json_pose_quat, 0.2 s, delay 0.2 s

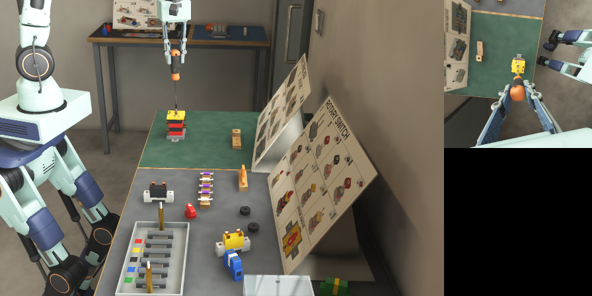R 383 244 275, -1 3 -100, -79 -62 -1, 31. Base. Camera 956 -1118 681, -25 86 -45, 96 30 2
{"arm": {"position": [0.383, 0.244, 0.275], "rotation": [0.011, -0.899, 0.438, 0.011], "gripper": 0.031}, "base": [0.000, 0.000, 0.000]}

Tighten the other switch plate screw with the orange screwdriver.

{"arm": {"position": [0.383, 0.242, 0.275], "rotation": [0.003, -1.000, -0.011, 0.017], "gripper": 0.022}}
